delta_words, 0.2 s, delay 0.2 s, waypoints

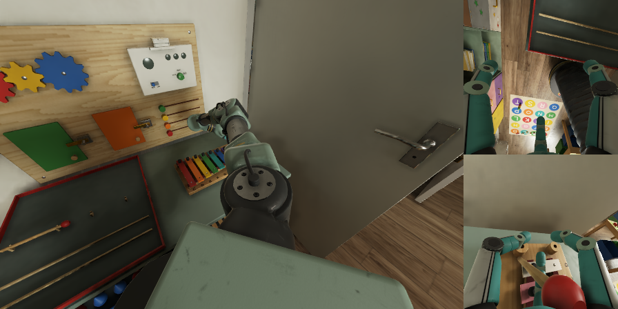R 48 474 707, 92 37 15, 15 4 -99, 39, tips 0 -27 146, 24 13 146, -24 14 147. L -564 300 -52, 0 100 0, 27 0 96, 142, tips 0 82 147, 71 -41 147, -71 -41 147. Base. Head -75 41. Camera 591, 0 66 75, 100 0 0

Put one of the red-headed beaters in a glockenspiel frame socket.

R left 1 down 3 near 2 cw 2 tipleft 3 open 1t500501500i500500500m500500500 L right 0 tipaway 0 B500500500 E501500
